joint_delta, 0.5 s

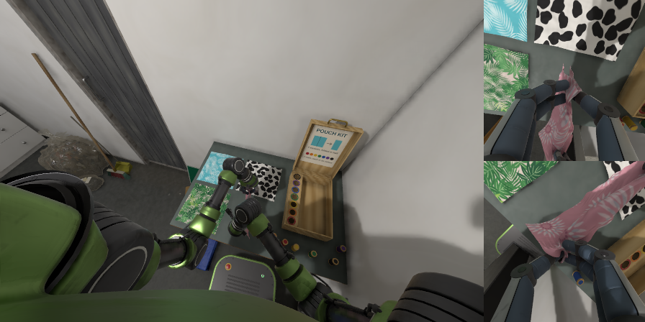R joints -50 -6 110 26 -101 90, 298 56 155, 24 -9 -97, 78 -57 25, 0, tips 0 -9 145, 12 5 145, -12 6 145. L joints -12 4 97 39 -91 107, 482 63 156, 0 0 -100, 1 -100 0, 0, tips 0 12 146, 12 -1 142, -12 -1 142. Torso joints 779. Base. Camera 103 16 974, 56 12 -82, 22 -98 0

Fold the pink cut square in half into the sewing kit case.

R517511491516560461500t500501500i500499499m500499499 L577509500493505519500t500499500i500500500m500500500 B500500500
